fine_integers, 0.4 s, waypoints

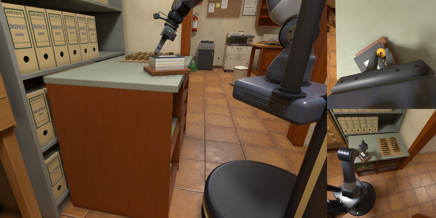R 494 371 883, 15 46 -87, 95 -32 0, 23. Base. Camera -420 722 968, 85 -36 -38, -39 -92 1
49418,37112,88262,-22591,-16258,-5894,2329,0,0,0

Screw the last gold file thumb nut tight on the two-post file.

49443,37116,88204,-22642,-16322,-5901,3911,-3,-4,-1
